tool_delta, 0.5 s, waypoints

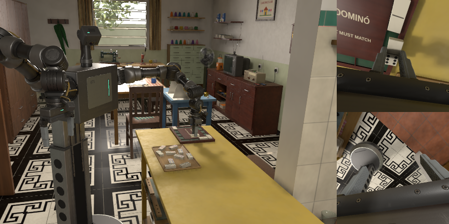R -388 389 997, 0 100 0, -41 0 -91, 110. L 187 675 1835, 0 100 0, 29 0 -96, 26. Base. Camera 734, 0 28 96, 100 -2 0

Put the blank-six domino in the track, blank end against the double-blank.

R500501500 L503491504500500506474 B500500500
